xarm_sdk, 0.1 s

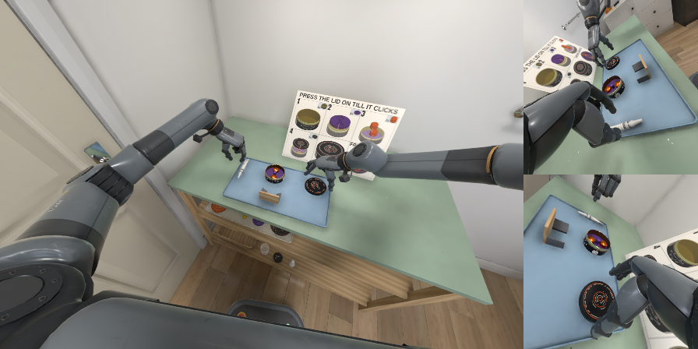R 602 -155 857, 0 0 -100, 67 74 0, 96, tips 17 -12 122, 29 103 124, 6 106 124, -13 40 67. L 638 190 897, 0 -1 -100, -11 99 -1, 16, tips 16 -24 123, 25 -68 125, 6 -44 75, -13 -40 67. Base. Camera 127 11 1401, 65 9 -75, 14 -99 0
right.set_servo_cartesian([602.2, -155.3, 856.7, 180.0, 0.0, 138.0])
right.set_gripper_position(850)
right.move_thumb(17.1, -11.6, 121.8)
right.move_index(28.8, 103.4, 124.4)
right.move_middle(5.6, 105.7, 124.3)
right.move_ring(-13.1, 40.0, 66.7)
left.set_servo_cartesian([638.5, 189.9, 896.8, -179.5, 0.2, -173.4])
left.set_gripper_position(138)
left.move_thumb(16.3, -24.0, 123.3)
left.move_index(25.5, -68.3, 124.6)
left.move_middle(5.6, -44.0, 74.9)
left.move_ring(-13.1, -40.4, 66.7)
base.move(0.0, 0.0, 0.0)

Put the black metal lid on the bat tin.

right.set_servo_cartesian([602.3, -154.3, 833.5, 179.9, 0.0, 138.1])
right.move_thumb(17.0, -11.6, 121.8)
right.move_index(29.0, 104.4, 123.7)
right.move_middle(5.6, 106.0, 124.4)
right.move_ring(-13.1, 39.9, 66.8)
left.set_servo_cartesian([638.7, 189.8, 896.5, -179.5, 0.1, -173.4])
left.set_gripper_position(139)
left.move_thumb(16.4, -24.4, 123.4)
left.move_index(25.4, -68.4, 124.6)
left.move_middle(5.6, -43.7, 74.8)
left.move_ring(-13.3, -40.6, 65.8)
